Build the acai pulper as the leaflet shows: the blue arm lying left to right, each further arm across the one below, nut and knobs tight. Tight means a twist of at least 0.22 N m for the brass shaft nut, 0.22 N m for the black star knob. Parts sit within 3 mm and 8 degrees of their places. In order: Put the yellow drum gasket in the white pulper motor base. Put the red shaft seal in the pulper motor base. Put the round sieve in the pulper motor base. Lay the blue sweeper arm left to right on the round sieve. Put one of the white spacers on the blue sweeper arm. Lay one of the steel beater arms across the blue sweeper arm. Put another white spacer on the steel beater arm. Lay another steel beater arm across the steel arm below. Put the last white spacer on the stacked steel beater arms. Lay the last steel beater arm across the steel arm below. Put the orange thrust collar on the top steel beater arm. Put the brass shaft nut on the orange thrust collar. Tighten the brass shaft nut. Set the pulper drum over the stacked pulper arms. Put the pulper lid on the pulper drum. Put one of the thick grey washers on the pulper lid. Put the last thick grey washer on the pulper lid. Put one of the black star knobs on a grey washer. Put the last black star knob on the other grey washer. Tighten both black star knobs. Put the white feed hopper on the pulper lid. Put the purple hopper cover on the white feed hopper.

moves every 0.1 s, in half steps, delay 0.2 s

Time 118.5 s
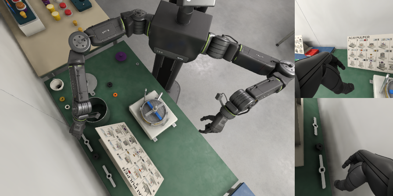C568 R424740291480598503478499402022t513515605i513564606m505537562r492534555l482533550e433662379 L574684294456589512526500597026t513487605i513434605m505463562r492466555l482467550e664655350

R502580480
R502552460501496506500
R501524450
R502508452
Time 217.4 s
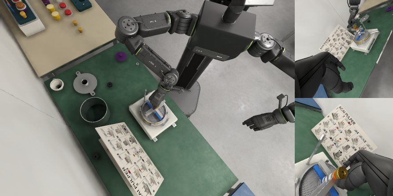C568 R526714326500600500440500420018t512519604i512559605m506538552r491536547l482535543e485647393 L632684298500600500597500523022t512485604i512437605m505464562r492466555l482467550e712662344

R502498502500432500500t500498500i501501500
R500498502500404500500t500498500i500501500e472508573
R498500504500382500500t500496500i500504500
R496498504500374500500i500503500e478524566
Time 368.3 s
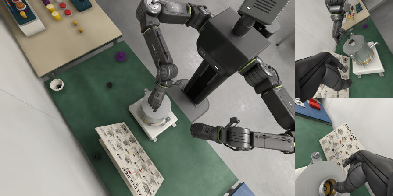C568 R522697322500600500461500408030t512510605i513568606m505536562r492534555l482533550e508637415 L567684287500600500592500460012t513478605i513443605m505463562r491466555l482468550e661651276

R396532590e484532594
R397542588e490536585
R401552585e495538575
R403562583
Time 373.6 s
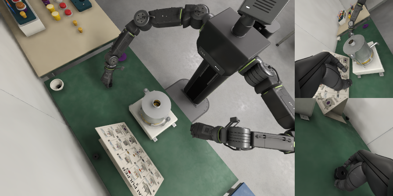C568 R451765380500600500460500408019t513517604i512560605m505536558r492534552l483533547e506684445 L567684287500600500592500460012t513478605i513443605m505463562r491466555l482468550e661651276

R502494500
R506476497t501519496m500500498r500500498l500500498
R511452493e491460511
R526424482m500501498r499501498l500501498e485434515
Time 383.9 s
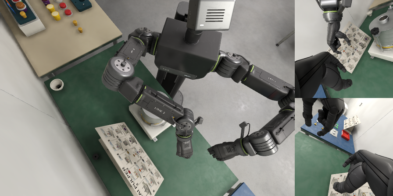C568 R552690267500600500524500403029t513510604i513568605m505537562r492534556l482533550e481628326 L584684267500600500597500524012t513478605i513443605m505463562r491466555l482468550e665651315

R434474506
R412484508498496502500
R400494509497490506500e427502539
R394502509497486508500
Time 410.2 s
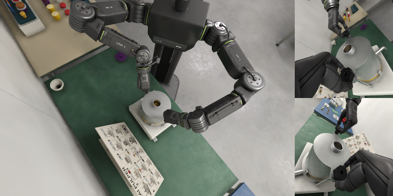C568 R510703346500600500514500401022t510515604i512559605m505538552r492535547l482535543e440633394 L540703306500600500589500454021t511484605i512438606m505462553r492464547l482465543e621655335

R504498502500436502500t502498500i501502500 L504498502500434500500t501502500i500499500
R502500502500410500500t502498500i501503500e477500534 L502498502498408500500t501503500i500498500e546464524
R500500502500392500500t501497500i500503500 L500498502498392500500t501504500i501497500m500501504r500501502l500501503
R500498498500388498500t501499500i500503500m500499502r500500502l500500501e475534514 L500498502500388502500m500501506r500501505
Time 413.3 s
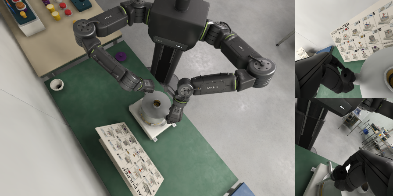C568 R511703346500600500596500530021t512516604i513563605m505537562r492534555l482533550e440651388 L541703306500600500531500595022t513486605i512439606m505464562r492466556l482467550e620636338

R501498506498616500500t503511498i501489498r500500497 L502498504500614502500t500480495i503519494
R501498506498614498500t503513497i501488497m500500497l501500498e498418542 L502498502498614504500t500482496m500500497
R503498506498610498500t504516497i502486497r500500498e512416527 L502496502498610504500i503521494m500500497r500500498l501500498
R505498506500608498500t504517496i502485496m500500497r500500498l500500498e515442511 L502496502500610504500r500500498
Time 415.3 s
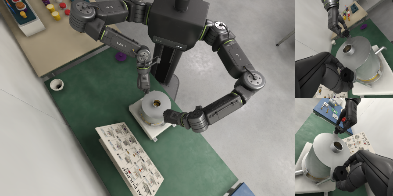C568 R510703346500600500511500401020t509516604i513559605m505538553r491535547l482535543e441632394 L540703306500600500588500453020t513484604i512440605m505462552r492465547l482465543e621654335

hold
hold
R506498501
L506494501
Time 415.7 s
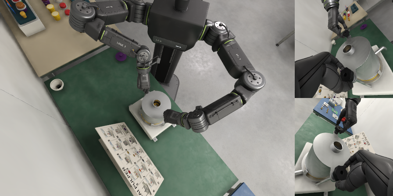C568 R510703346500600500512500401020t510516604i512559605m505538553r491536547l482535542e441632394 L541703306500600500588500453020t513483604i512439605m505462552r491464547l482465543e621654335

hold
R506498501
Rt505513498i501491498 Lt500487498i503515497
R510498501500496500500t501504500i500497500 L506494501500496500500t500496499i501504499
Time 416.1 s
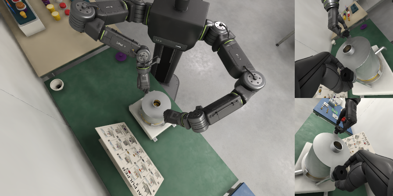C568 R510703346500600500512500401020t512516604i512559605m505538553r491536547l482535542e441632394 L541703306500600500588500453020t512483604i512439605m505462552r491464547l482465543e621654335

R510496501500490500500t500499500i500501500 L506494501500490500500t500501500i500499500
R510498501500478500500t500499500i500501500 L504496502500478502500t500502500i499499500
R506498501500460500500t501499500i500502500 L504498502500462502500t500503500i500499500
R504500502500432500500t502499500i500502500e477504530 L502500502500432500500t500503500i500499500
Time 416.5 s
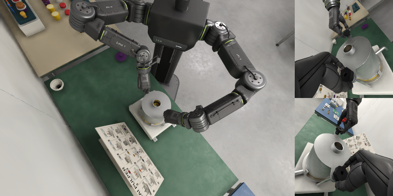C568 R511703346500600500517500401023t510514604i512561605m505538553r491536547l482535542e440633394 L541702306500600500590500457022t512484605i512436606m505462552r491464547l482465543e622654335

R500500502500406500500t502497500i500505500m500499502r500500501l500500501 L502500502500408498500t500504500i500497500m500501502r500500501l500500501
R500498500500394500500t502497500m500500505r500499503l500499503 L500498502500394500500i500498499m500501505r500501503l500502502e539442527
R500496498498392498500t502499500i501503500m500500506r500498506l501498505e477536512 L500498504498390502500i501499499l501502505
R500496498498390496500t501500500m500500505r500500504l500499503 L500496504498388502500i501500500m500500505r500502505l500501503
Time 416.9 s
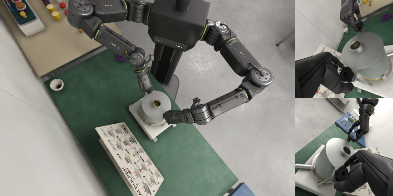C568 R511703346499600502560502420027t512511604i512565605m505537554r491536548l482535543e437633400 L542703306501600500600499503027t512488605i512433606m505463554r491464548l481465544e629649339

R500498500500386496500t500501500m500500504r500500502l501498503 L498496504500388502500m500500505r500500504
R498498502502382496500t500501500m500499504r500500502l500499502 L496496504500384502500i500501500r500500503l500500501
R500498502502380496500l501499502 L498498502498382502500i500501500m500501503r500500503
R502498502502378496500e536552436 L500498500498380500500r500500502l501500501
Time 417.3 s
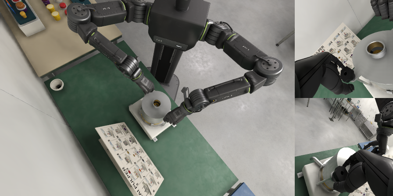C568 R511703346498600500594502465028t513511604i513566605m505537560r492535552l482533547e434641399 L542703306501600501582499558028t512488605i513432605m505463560r491466553l481466547e630639341

R504498502502384498500r500500502l500500501e550528431 L500496500496384500500l500500501
R504498504500416498500l500500501 L500496502498416500500r500500501l500500501
R502498504500454500500 L500496502498454498500l500500501
hold
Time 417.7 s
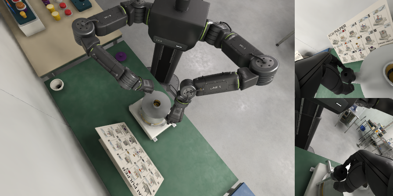C568 R511703346500600500592500538027t513512604i513566605m505536562r492534555l482532549e440651387 L541703306499600501522500598027t512488605i513433605m505464562r491466555l481466548e618633339

Ll501500501
hold
R500498502500500500500
Ll500501501
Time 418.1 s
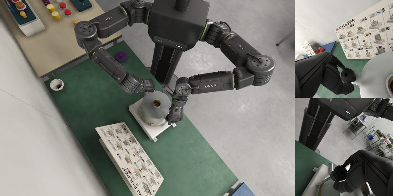C568 R511703346500600500589500545027t513512604i513566605m505536562r492534555l482532550e441651386 L541702306500600500515500599027t512488605i513433605m505464562r491466555l482467550e616632339

hold
L498500502
L496502502
hold
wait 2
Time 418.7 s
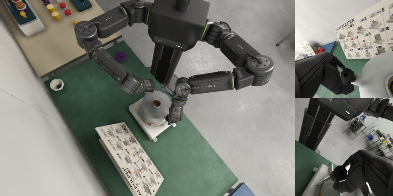C568 R511703346500600500589500545027t513512604i513566605m505536562r492534555l482532550e441651386 L541703306500600500515500599027t512488605i513433605m505464562r491466555l482467550e616633338

R502500502500506500500t500501500i500499500 L502498504500506500500t500499500i500501500
R502500502500512500500t500505500i500495500 L502498504500512500500t500495500i500505500
R500500502500524500500 L500498502500524500500
R500498502500538500500t500505500i500495500e484486522 L500498502500538500500t500495500i500505500
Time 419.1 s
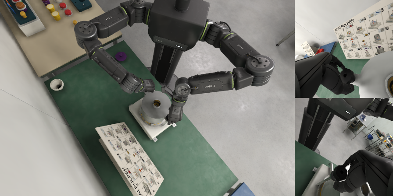C568 R511703346500600500590500543026t513512604i513566605m505536562r492534555l482532550e441651386 L541703306500600500516500599027t512488605i513434605m505464562r491466555l482467550e616633338

R500498502500566500500t500499500 L500500502500564502500t501500500i500505500
R500498502498590502500t501506499i501493499 L502500502500590502500i500505500e558518515
R500498502498608500500t502513497i501487497m500500498r500500498l500501498 L502500502500608502500t500494499i501506499l501500499
R500498504498614500500t502519496i502483495m500500497l501500498 L502498504500616502500t500486497i502513497m500500498r500500497l501500498
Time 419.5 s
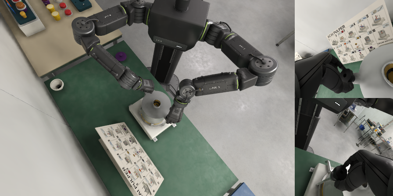C568 R511703345499600500600501510021t512515604i513561605m505536562r492534555l482532550e437648392 L541703306501600501549499587022t513486605i512438606m505464562r491466555l482467550e623635340

R500498504498614498500r500500498e498416542 L500496502498614502500t500481496i503519495m500500497
R501498506498610498500t503519496i502483496m500500497r500500498l501500498e516410527 L500496500498610502500l501500498
R503496506500610498500i502484496m500500497r500500498e519438510 L502496500498610504500t501483496i503521494m500500497r500500498l501500498
R505496506500612498500r500500498l500500498 L502496502500614504500m500500497r500500498
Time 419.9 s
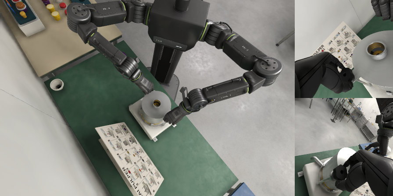C568 R511703345499600500584501446019t510517604i513559605m505536559r492534553l483533547e435636400 L541703306502600500592498538019t513483604i513439605m506464559r491466553l482467548e629640341

R504496504498616498500t506518496m500500497r500500498l500500498 L500496502502618504500t500482496r500500498l500500498
R506496501496616500500 L500496504502616504500i502519495m500500497r500500498l500500498
R506494501494588501500t508518496i502483495m500500497r500500498l500501498 L502496504502588504500
R506496501494550501500 L502496504500550504500i502519495m500500497r500500498l500500498
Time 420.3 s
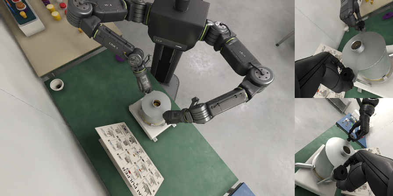C568 R510703346500600502541502409019t509517604i513560605m505536556r492534551l482533545e437632399 L541703306501600500598499481019t514483604i513439605m506464557r492466551l483467546e627649338

Rm500501498r500501498 Le481500494
hold
R508496499 Lt499482496m500499499r500499498l500499499
hold
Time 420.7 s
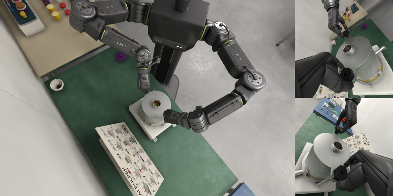C568 R510703346500600500511500401019t509516604i513559605m505537553r492535548l482534544e441632394 L541703306500600500588500452019t514483605i512439605m506464553r492466549l482467544e621654335

Rt509519496i502485496r500501499l500501499
hold
hold
L506494501
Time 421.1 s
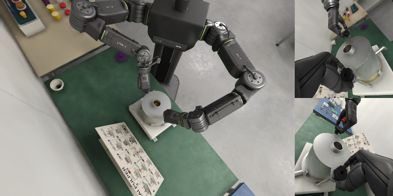C568 R510703346500600500511500401020t509516604i512559605m505537553r492536548l482534543e441632394 L540703306500600500588500452020t513484605i513439605m506463553r492465548l482466543e621653335

L506494501500500500500
hold
R508496501
hold
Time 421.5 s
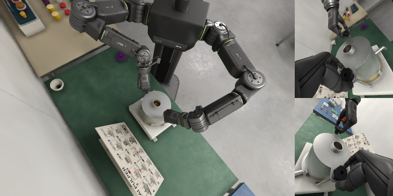C568 R510703346500600500511500401020t510516604i512559605m505537553r492536547l482535543e441632394 L541703306500600500588500452020t513483605i512439606m506463553r492465548l482466543e621653335

hold
R504498502 Lt499482495i503520494m500499500r500499499l500499500
Rt509520495
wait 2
R508498501500496500500t505515497i501489498 L506496501500496500500t499487497i501515496
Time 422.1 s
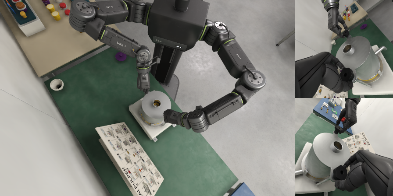C568 R510703346500600500511500401020t512516604i512559605m505537553r492536547l482535543e441632394 L541703306500600500588500453020t512483604i513439606m506462553r492464547l482465543e621653335

R510496499500490500500t501505499i500496499 L506496501500490500500t500495499i501505499
R510496499500478500500t499499500i500501500 L506496501500480500500t500501500i500499500
R510498499500464502500t500499500 L504496502500464500500t501502500
R506498501500436502500t500499500i500502500 L504496502500436500500t501502500i500499500
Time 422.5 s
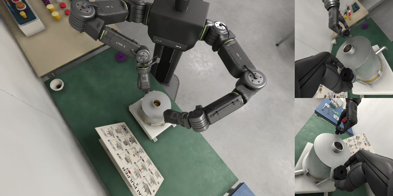C568 R511703346500600500517500401022t511514604i512560605m505537553r492536547l482535543e440632395 L541703306500600500590500457021t512483604i513437606m506462553r492464547l482465543e622653335

R502500504502408500500t501499500i500502500e477498534 L502498502500410500500t501503500i500499500e544462524
R500498502500394498500t501497500i500504500 L502498502500394502500t500505500i500497500m500501501r500501501l500500501
R500496498498392498500e477530514 L500498502500390502500t500504500m500501504r500502503l500501503
R500496496498390496500t500498500 L500498504500388502500t500502500m500500505r500501505l500501502
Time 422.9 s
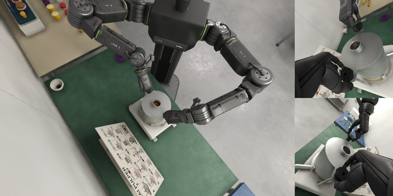C568 R511703346499600502559502419026t511512604i512563605m505537553r492536547l482535543e437632399 L542703306501600500600499502026t513486604i513433606m506462553r492465547l482465543e629647339

R500498498500386498500t501500500i500502500m500499504r500500501l500500502 L498498504500388502500i499500499m500500505l501501504e487444511
R498498502502382496500t501501500m500500505r500498505l500499502 L498498504498384502500m500500505r500500502l501501503
R500498504502380496500i501501500m500500506r500499504l500498505 L498498502498382502500i500501500m500501504r500499503l501501503
R502498504502380496500m500500505l500499503e533556439 L500498500498380500500m500501503
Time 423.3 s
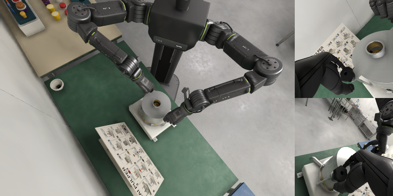C568 R511703346498600500593502464028t512510604i512565605m505537555r492536548l482535544e434640399 L542703306501600501583499556028t513488604i513433605m506463558r492466552l482467547e630638341

R502498502502382498500t500501500m500500504r500500502e548534431 L500496500498384500500r500500502l500500502
R502498502500412498500m500500503l500500501 L500496502496412498500r500500501
R502498502500450498500l500500501 L498496502496450498500r500501501
R502498504500480500500r500500502l500500501
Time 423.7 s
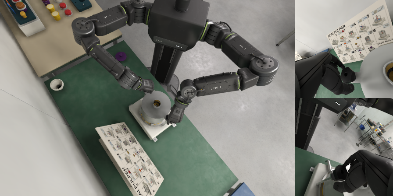C568 R511703346500600500595500532028t512511604i513566605m505537561r492535552l482533547e438650390 L541703306499600501529499596027t513488604i513433606m506464562r492465554l482467549e622634340

Ri500501500r500499503l501500502 L500500504r500501501
hold
hold
Rl500500501
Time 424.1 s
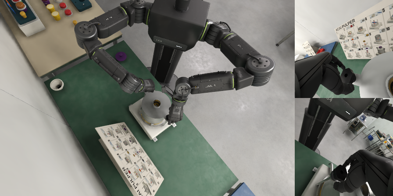C568 R511703346500600500589500545027t512512604i513566605m505537562r492534555l482533549e441652386 L541702306500600500515500599027t513488604i513433606m506464562r492466555l482467550e616633338

hold
L498500502
hold
L498500502
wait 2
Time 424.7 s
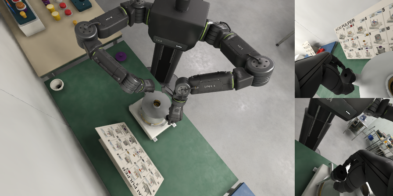C568 R511703346500600500589500545028t512512604i513567605m505537562r492533556l482533550e441651386 L541703306500600500515500599027t513488604i513433606m506464562r492467555l482467550e616633338

R500500502500506500500t500504500i500496500 L500500504500506500500t500496500i500504500
R500500502500514500500t500505500i500495500 L500500504500514500500t500495500i500505500
R500500502500526500500t500505500e491488513 L500498504500524500500t500495500i500505500
R500498502500538500500t500505500i500496500 L502498502500538500500t500499500i500506500
R500498504500564500500t500501500i500499500 L502498502500564500500t500498500i500504499e545510512
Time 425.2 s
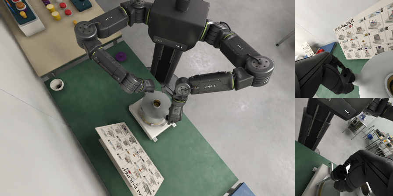C568 R511703346500600500591500541023t512515605i513563605m505537562r492533556l482533550e441651387 L541703306500600500519500598022t513485604i513437606m506464562r492467555l482467550e617634338

R500498502500590500500t501507499i500493499m500500499r500501499l500500499 L502498502500590502500t500491499i501510498m500500499r500499499l500500499
R500498504498608500500t503514497i502486497m500500497r500500497l500500498 L500498504502608502500t501484497i502516496m500500497r500500497l500500498
R500498504498616500500t503518496i502483496e483434552 L500498504500616502500t501482496i503518495l501500498
R500498504498614500500m500500497l501500498 L500498502498614502500t501482496i503520495m500500497l501500498
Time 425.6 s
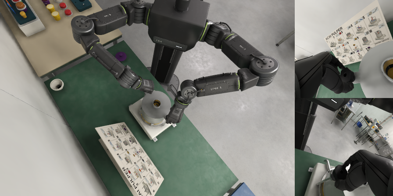C568 R511703345499600500600501502020t511516604i513561605m505537562r492534555l482533550e435646394 L541703306501600501556499583020t513484605i512439605m506464561r492466555l482467550e626636341

R503496506498610498500t504519496i502483496m500500497r500500498l501501498 L500496502498610504500m500500497r500500498l501499498
R503498508500608498500t504519495r500500498e519438510 L502496500500608504500t501483496r500500498l500500498
R505498508500608498500i502484496m500500497r500500498l500500498e518470494 L502496502500610504500m500500497r500500498l500500498
R504496504498612498500t507519495r500500498l500500498 L500496502500614504500r500500498l500500498
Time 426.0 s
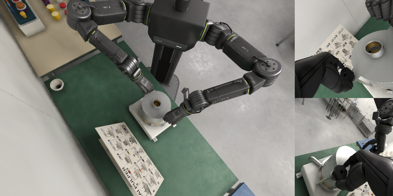C568 R511703345498600501584502446019t510517604i513559605m505537558r492533553l483533547e436635400 L541703306502600500592499538019t513483604i513439605m506464558r492467552l483467547e630641341

R506496503496614500500 L500496504500616502500
R506494501494590501500t509518496m500500498r500500498l500500498 L502496504500590502500m500499498r500500498l500499498e444532475
R508496501496554500500 L502496504500554502500
R508496501
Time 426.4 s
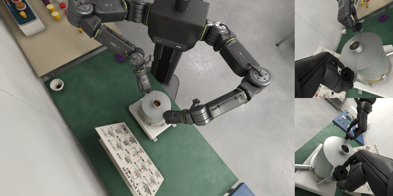C568 R510703346500600502527502404018t508518604i513560605m505537555r492533550l482534545e440631396 L541703306501600500594499466019t514483605i513439606m506464555r492467550l482467545e623653335

R508496501t510520496i501485496m500501498r499501499l500501499 Lm500499499r499499499l500499499
hold
hold
hold
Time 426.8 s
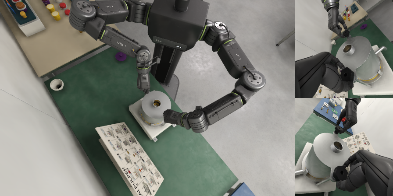C568 R510703346500600500512500401019t508517604i513559605m506537553r492534549l482534544e442631394 L540703306500600500588500452020t514483605i513440606m506462553r492466548l482466544e621654335

Rr500501499l500501499 Lr500499499
L506496503
L508494503
hold
hold
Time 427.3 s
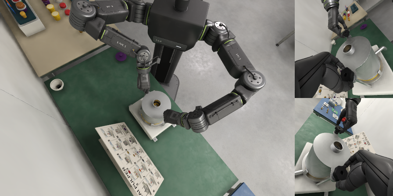C568 R510703346500600501512500401020t509516604i512559605m505538552r492535547l482535543e442631394 L540703306500600500588500452020t513483605i513439606m506462553r491465547l482465543e621654335

R504498502
Rt509520495r500501500
hold
hold
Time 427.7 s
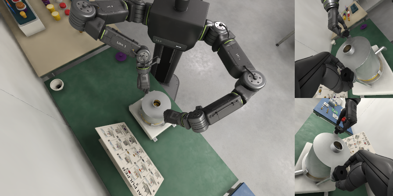C568 R510703346500600500512500401020t511516605i512559605m505538552r492535547l482536542e441631394 L541703306500600500588500452020t513483604i513439606m506462553r492465547l482465543e621654335

R510498501500496500500t506517496i502487497 L506496501500496500500t501485497i502517496r500499500
R512496501500490502500t503507499i501495499 L506496501500490500500t500494499i500507499
R512496501498478502500t499500500i500501500 L506496501500478500500t500501500i500499500r500501500
R510496501498464500500t500499500 L506496501500464500500t500501500i500499500r500501500
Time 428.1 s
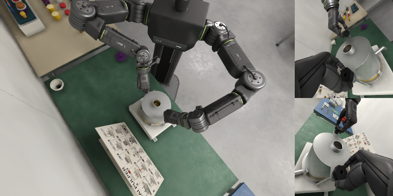C568 R510703346500600501514501401020t511516605i512559605m505538552r492536547l482536542e441631394 L541703306500600500589500454020t512483605i513438606m506462553r492464547l482465543e622653335

R508498501500436500500t501499500i500501500 L506496501500436500500t500502500i500499500
R502500502502410500500t501499500i500501500e477498534 L504498502500410500500t500503500i500499500e544462524
R498500500502394500500t501497500i500504500m500500501 L500498502500394500500t500505500i500498500
R498498498498390498500t501497500i500505500m500499504r500500503l500499501e477530514 L500498502498390502500i500499499m500501504r500500502l500502502
